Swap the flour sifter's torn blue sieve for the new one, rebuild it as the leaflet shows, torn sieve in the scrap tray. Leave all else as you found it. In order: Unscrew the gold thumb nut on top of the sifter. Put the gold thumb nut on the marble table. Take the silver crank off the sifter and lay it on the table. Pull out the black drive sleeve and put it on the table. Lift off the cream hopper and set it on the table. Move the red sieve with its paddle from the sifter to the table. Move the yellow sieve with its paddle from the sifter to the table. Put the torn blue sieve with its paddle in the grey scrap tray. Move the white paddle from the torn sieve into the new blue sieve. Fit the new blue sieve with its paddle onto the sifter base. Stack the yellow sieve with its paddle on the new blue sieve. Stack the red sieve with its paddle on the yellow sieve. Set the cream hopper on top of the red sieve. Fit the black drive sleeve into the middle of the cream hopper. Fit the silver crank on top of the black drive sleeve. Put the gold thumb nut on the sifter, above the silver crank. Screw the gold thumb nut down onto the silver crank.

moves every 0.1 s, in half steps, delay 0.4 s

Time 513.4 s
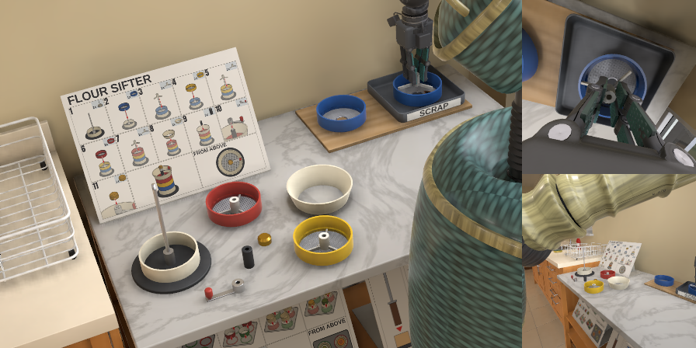C535 R569775735500600500593500537017e633658647

R400500460e443516519
R401502462e442514517
R406506464e442514515
R413508468e445514512
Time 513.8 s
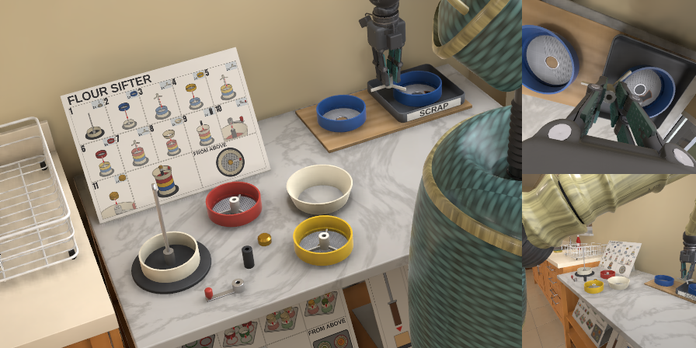C535 R548774727501600500593499537017e618653649

R438510479
R463512491
R489512504
hold
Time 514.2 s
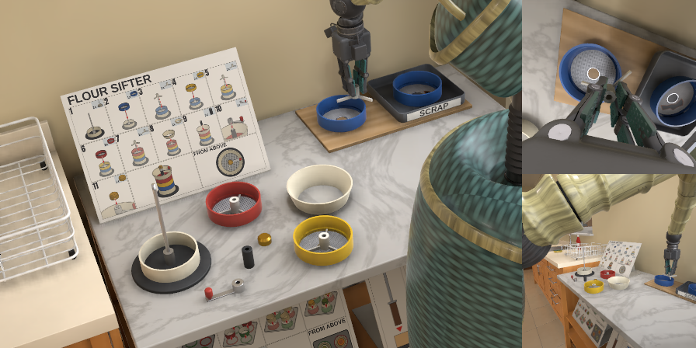C535 R527774718501600500593499537017e603652650

hold
R498494494
hold
hold
